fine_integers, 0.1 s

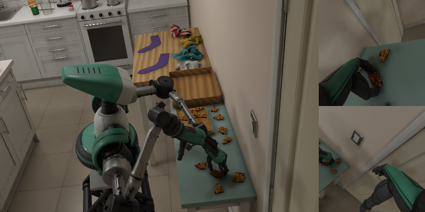R 318 -396 421, 3 -1 -100, 100 0 3, 96, tips 15 -12 123, 21 106 124, 4 106 125, -13 107 122, -28 104 102. L 470 -103 16, 1 -3 -100, -57 82 -2, 46, tips 15 -15 124, 24 -78 125, 6 -75 125, -10 -40 63, -22 -39 57. Base. Camera 131 -1295 1229, 8 83 -54, 98 -17 -12
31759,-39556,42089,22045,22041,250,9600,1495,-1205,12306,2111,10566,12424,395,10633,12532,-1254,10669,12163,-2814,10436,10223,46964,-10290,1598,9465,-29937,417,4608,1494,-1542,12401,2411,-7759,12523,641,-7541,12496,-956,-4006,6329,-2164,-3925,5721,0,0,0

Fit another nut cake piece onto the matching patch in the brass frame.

31747,-39544,42098,22042,22039,251,9600,1492,-1200,12307,2113,10562,12425,393,10631,12533,-1256,10666,12164,-2815,10434,10224,46975,-10253,3186,9465,-29938,422,3086,1500,-1856,12365,2354,-7508,12540,641,-7330,12506,-958,-4059,6175,-2063,-4026,5547,10,-15,-1
